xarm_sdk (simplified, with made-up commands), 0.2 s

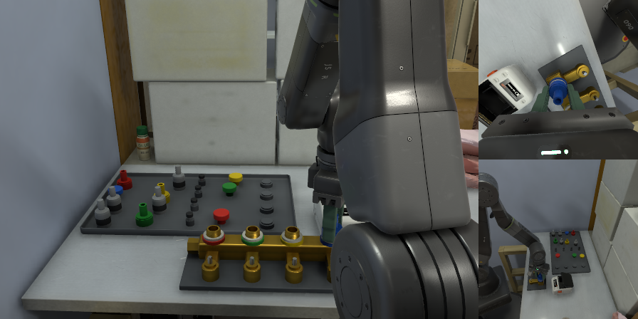R 369 -112 822, 0 0 -100, -70 72 0, 35. Base. Camera -186 249 1228, 87 -30 -39, -33 -94 -1
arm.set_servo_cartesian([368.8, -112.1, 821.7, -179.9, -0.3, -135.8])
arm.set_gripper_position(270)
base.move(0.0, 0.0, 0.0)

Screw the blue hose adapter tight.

arm.set_servo_cartesian([369.3, -112.3, 823.4, -180.0, -0.3, -163.3])
arm.set_gripper_position(196)
base.move(-0.1, 0.0, 0.0)
